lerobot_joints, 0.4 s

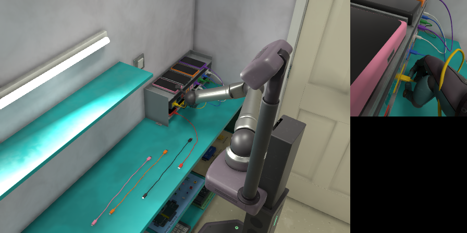R joints 68 83 64 87 49 -60 -44, 608 -345 856, 45 2 -90, 5 -100 0, 1, tips 16 35 108, 18 59 109, 6 44 74, -10 40 66, -21 39 59. Torso joints 725. Base. Camera -343 1022 2165, 46 -61 -64, -79 -61 1
{"j1.pos": 67.8, "j2.pos": 82.7, "j3.pos": 64.0, "j4.pos": 87.1, "j5.pos": 49.2, "j6.pos": -59.8, "j7.pos": -43.9, "grip.pos": 1, "thumb_x.pos": 16.2, "thumb_y.pos": 35.2, "thumb_z.pos": 107.5, "index_x.pos": 18.1, "index_y.pos": 59.2, "index_z.pos": 108.6, "middle_x.pos": 6.4, "middle_y.pos": 43.6, "middle_z.pos": 74.0, "ring_x.pos": -9.9, "ring_y.pos": 40.3, "ring_z.pos": 66.1, "little_x.pos": -21.5, "little_y.pos": 39.2, "little_z.pos": 59.4, "t1.pos": 724.8, "forward.pos": 0.0, "left.pos": 0.0, "turn_left.pos": 0.0}

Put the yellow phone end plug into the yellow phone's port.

{"j1.pos": 66.7, "j2.pos": 83.0, "j3.pos": 64.2, "j4.pos": 86.0, "j5.pos": 49.4, "j6.pos": -59.9, "j7.pos": -44.1, "grip.pos": 0, "thumb_x.pos": 19.1, "thumb_y.pos": 47.0, "thumb_z.pos": 100.9, "index_x.pos": 20.5, "index_y.pos": 48.7, "index_z.pos": 102.6, "middle_x.pos": 6.4, "middle_y.pos": 43.6, "middle_z.pos": 71.0, "ring_x.pos": -9.9, "ring_y.pos": 40.3, "ring_z.pos": 63.1, "little_x.pos": -21.0, "little_y.pos": 39.2, "little_z.pos": 56.9, "t1.pos": 724.9, "forward.pos": 0.3, "left.pos": 0.0, "turn_left.pos": 0.0}
